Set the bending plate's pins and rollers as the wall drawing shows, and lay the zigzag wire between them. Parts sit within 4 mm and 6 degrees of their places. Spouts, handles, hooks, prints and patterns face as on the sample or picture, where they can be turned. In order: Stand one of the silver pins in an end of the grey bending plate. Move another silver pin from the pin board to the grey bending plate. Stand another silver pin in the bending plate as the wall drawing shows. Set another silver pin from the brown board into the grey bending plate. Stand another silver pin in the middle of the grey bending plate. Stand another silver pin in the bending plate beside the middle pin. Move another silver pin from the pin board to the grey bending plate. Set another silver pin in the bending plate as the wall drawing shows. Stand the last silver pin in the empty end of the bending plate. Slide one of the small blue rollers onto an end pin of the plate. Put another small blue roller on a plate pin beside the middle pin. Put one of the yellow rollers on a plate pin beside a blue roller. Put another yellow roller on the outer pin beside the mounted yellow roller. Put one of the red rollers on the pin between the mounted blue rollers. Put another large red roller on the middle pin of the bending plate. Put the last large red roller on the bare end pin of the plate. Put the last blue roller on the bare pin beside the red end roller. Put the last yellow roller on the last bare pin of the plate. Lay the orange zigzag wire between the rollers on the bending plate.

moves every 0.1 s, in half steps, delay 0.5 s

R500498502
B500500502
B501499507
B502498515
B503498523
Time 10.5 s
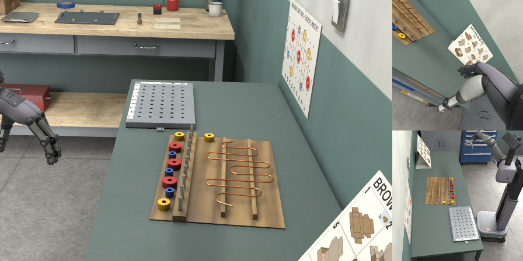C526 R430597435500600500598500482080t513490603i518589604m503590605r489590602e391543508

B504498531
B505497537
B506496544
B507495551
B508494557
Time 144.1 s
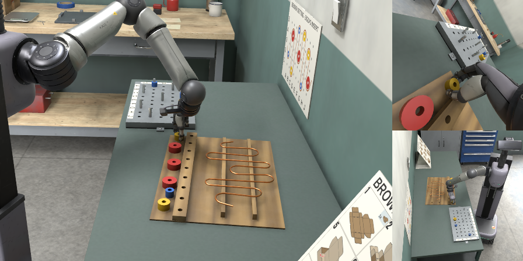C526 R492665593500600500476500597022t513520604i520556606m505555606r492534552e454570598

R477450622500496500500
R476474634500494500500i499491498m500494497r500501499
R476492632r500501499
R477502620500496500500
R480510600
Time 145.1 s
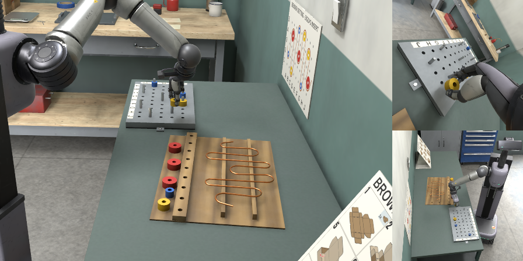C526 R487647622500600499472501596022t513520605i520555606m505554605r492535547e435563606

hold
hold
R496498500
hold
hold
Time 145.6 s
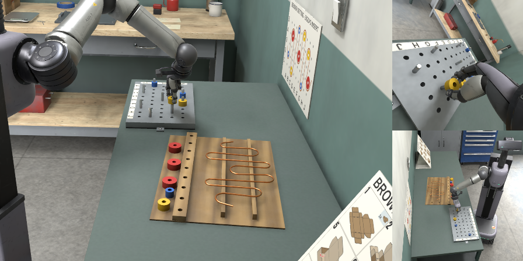C526 R484651633500600499472500596022t513520605i520555606m505554605r492536547e433566609

hold
R498498502
R498500502
R498506502
R498510500
R498512500
R498512500
R498512500
R496512500
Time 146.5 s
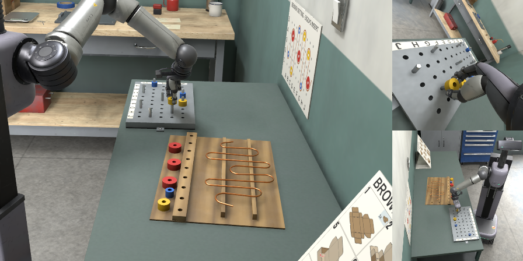C526 R484652634500600500472500596022t513520605i520555606m505554605r492536547e433567609

R496512500
R498512500
R498514500
R498512500
R498512500
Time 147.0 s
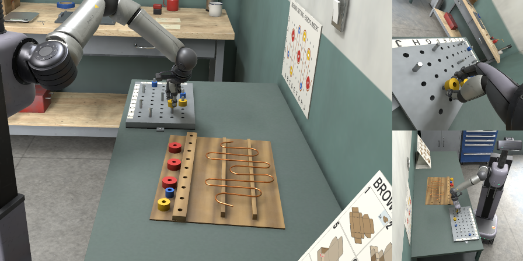C526 R484655634500600500472500596022t513520605i520555606m505554605r492536547e434568609

R498512500
R496512498t502516496m500495499r500501499
R496510498
hold
R498502500
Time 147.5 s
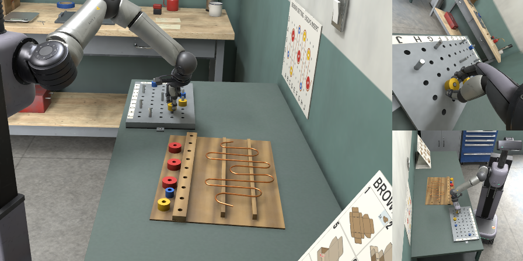C526 R484658634500600500472500596022t513520605i520555606m505554605r492536547e435570610

hold
R498498500
hold
Rt502512497i499492498m500495498
R498498500t501504499i499497499m500498499
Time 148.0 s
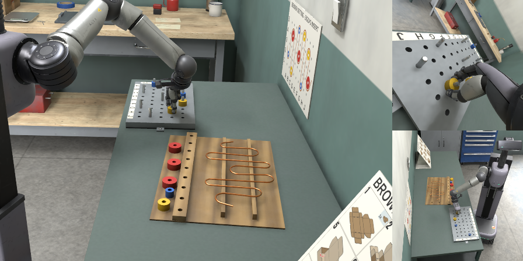C526 R484660634500600500472500596022t513521605i520555606m505555606r492536546e436571610

R498500500t500499500i500501500m500501500
Rt500498500i500502500m500503500
Rt500497500i500503500m500504500
R498494498t500496500i500504500m500505500
R498486500t500490500i500512500m500512500r500499504
R498464500t500489500i500514500m500513500r500497505
